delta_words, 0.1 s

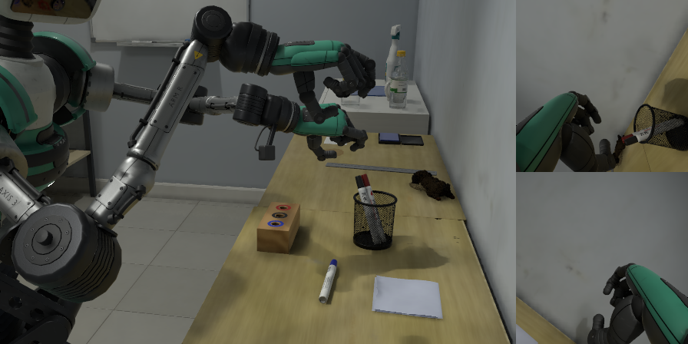R 132 167 807, 56 83 2, 83 -56 0, 20, tips 16 22 107, 17 70 108, 6 44 74, -10 40 66, -22 39 60. L 170 318 1099, 48 72 50, -88 39 27, 15, tips 17 -26 107, 17 -68 108, 6 -43 74, -10 -41 66, -21 -39 60. Base. Camera 1259, 0 31 95, 100 0 0

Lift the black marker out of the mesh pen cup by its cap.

R right 0 close 3t500503500i501498500m501500501r500500500l500500500 L right 9 down 24 away 5 tipaway 8 ccw 2 tipright 3 close 1t500500500i500500500m500500500r500500500l500499500
